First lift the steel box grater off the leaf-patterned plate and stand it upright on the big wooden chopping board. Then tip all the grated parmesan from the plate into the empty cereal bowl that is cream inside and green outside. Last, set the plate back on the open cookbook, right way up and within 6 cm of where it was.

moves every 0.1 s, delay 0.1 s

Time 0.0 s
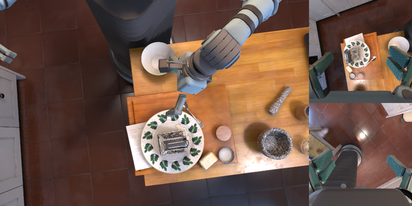C583 R349739332500600500421500561120e384700376 L509671277462590479504524597120e564640335

hold
L500501500500497500500
L500503498500494501500
L500505496500489502500
L500507494500485503500
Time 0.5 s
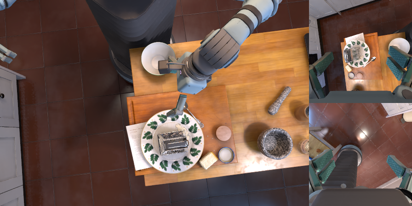C583 R349739331500600500421500561120e384700376 L509671277462590477498524597120e564641335

L500509493499482503500
L500510493499481503500
L501509493499481503500
L501510493499481503500
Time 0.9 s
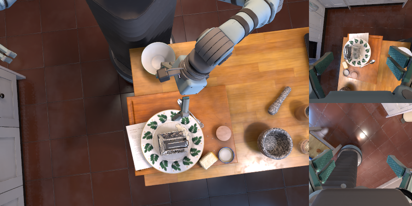C583 R349739331500600500421500561120e384700376 L509675274465588467472524593120e567647334

L500510492499481503500
L500511492499481503500
L501511492499481504500
L502511492498481504500
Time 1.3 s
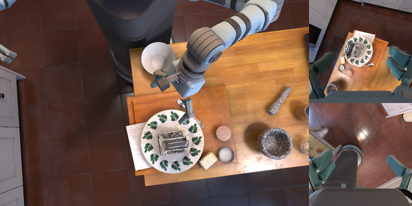C583 R349739331500600500421500561120e384700376 L510680270472586457446523581120e569652331

L502512492498481503500
L502513492498481503500
L501513492498481504500
L501514491498481504500
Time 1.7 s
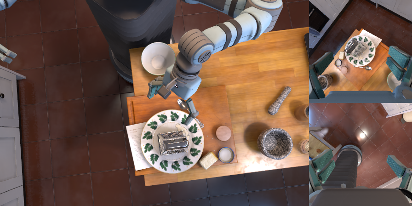C583 R349739331500600500421500561120e384700376 L510685267480583447425522563120e569658328

L502515491498481503500
L503515491498481504500
L503515490497481504500
L503517490497481504500
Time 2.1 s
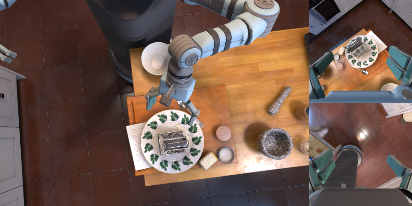C583 R349739331500600500421500561120e384700376 L511691263491580441410519539120e568659325

L503519489496481504500
L503519489496482505500
L504522487496482506500
L505524486496482506500
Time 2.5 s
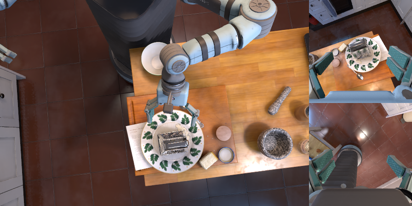C583 R349739331500600500421500561120e384700376 L513699258503577436402514513120e565656323

L506528484495483506500
L507530483494484507500
L507529485494488507500
L505523489496492506500
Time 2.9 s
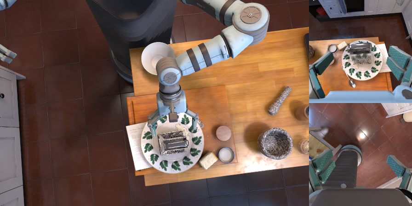C583 R349739331500600500421500561120e384700376 L516712250512572432401503486120e561659318

L503514493498496504500
hold
hold
hold
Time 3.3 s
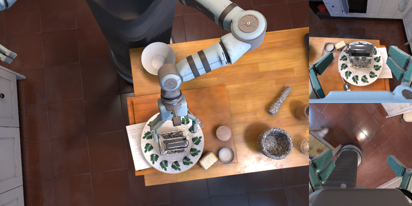C583 R349739331500600500421500561120e384700376 L517716248512571431402500482120e561661317

hold
hold
L501506496
L502512491
L503518486
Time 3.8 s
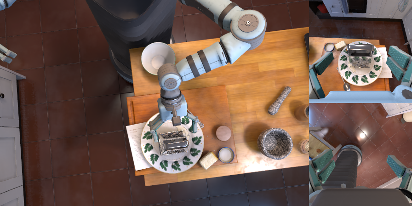C583 R349739331500600500421500561120e384700376 L517717248512571431402500483120e561661316

L502521484500501500500
L502522484
L502521484
L502518486500501500500
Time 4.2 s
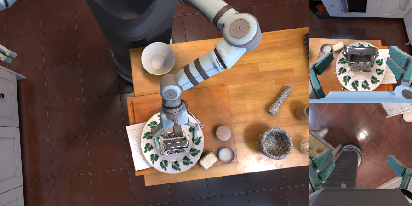C583 R349739331500600500421500561120e384700376 L518725242512571431401500483120e556658313

L501514489
L500507495
L500502499
hold
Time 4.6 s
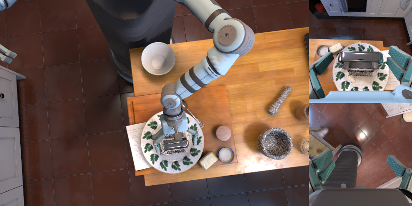C583 R349739331500600500421500561120e384700376 L519731237512571431401500484120e550656309

L500499500500500500460
L500500500500500500460
L500500500500500500460
L500500500500500500468
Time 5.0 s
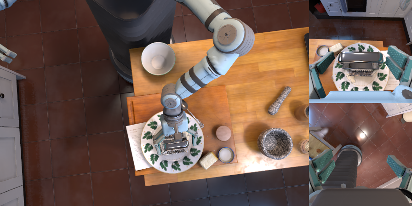C583 R349739331500600500421500561120e384700376 L519731237511571431401500484111e550656309

hold
hold
hold
hold
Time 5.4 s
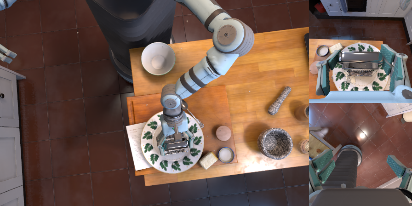C583 R349739331500600500421500561120e384700376 L519731237511571431401500484092e550656309

hold
hold
hold
hold
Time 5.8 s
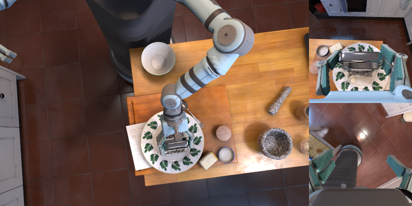C583 R349739331500600500421500561120e384700376 L519731237511571431401500484092e550656309

hold
hold
hold
hold
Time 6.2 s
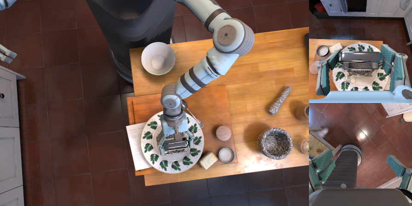C583 R349739331500600500421500561120e384700376 L519731237511571431401500484092e550656309

hold
hold
hold
hold
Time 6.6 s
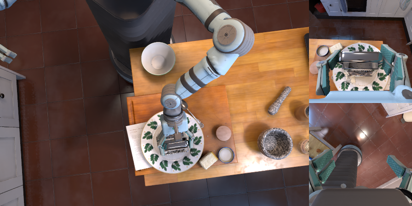C583 R349739331500600500421500561120e384700376 L519731237511571431401500484092e550656309

hold
hold
hold
hold
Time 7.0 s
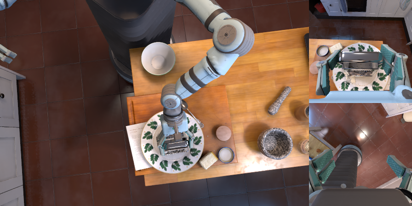C583 R349739331500600500421500561120e384700376 L519731237511571431401500484092e550656309

hold
hold
hold
hold
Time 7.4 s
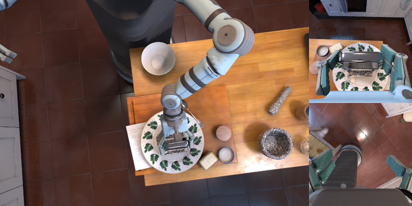C583 R349739331500600500421500561120e384700376 L519731237511571431401500484092e550656309

hold
hold
hold
hold
